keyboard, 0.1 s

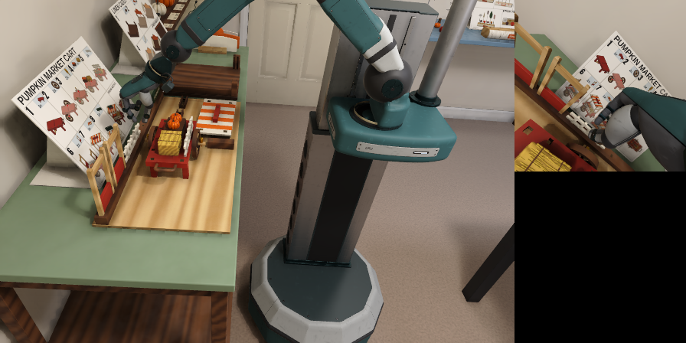R -285 542 863, 0 100 4, -100 0 2, 4, tips 15 33 124, 16 61 125, 7 44 74. Base. Camera 1501, 5 63 77, 100 -8 0

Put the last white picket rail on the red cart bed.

> a11 f10 s3
